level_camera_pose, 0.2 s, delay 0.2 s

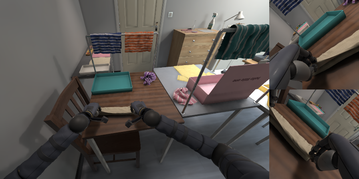R -5 533 420, -15 93 33, -37 -36 86, 0, tips 15 50 120, 22 58 126, 3 55 125, -12 50 122, -28 52 109. L -227 536 416, -2 93 36, 4 36 -93, 0, tips 15 -52 119, 21 -60 127, 3 -54 125, -13 -49 122, -28 -50 110. Base. Head -9 40. Camera 1359, 0 64 77, 100 0 0
R499633355485593533463464586000t500500500i500500500m500500500r500500500l500500500 L443634354498593536504536407000t500500500i500500500m500500500r500500500l500500500 B500500500 E500500

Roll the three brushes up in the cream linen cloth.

R499634354485593534463463585000t505527482i497476489m502490495 L443635353498593537504537407000t505476485i498528487m502511494
